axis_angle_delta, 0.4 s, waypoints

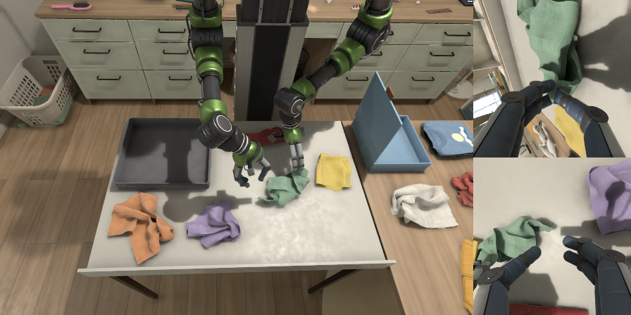R 414 -84 117, 21 20 -96, 17 -97 -17, 30, tips 0 -24 145, 12 23 147, -12 23 147. L 337 83 67, 74 19 -64, -67 12 -74, 0, tips 0 6 146, 12 -4 148, -12 -4 147. Base. Camera 828 -177 868, -55 5 -83, 4 100 3

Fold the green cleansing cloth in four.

right position: 0.0 0.0 0.0; gripper: 3.0; thumb: 0.0 0.0 0.0; index: 0.0 0.0 0.0; middle: 0.0 0.0 0.1
left position: 1.7 0.6 5.1; rotation: -0.89 -0.26 -0.37 6.2; thumb: 0.0 -1.7 -0.9; index: 0.0 1.5 -0.7; middle: 0.0 1.3 -0.6
base: 0.0 0.0 0.0
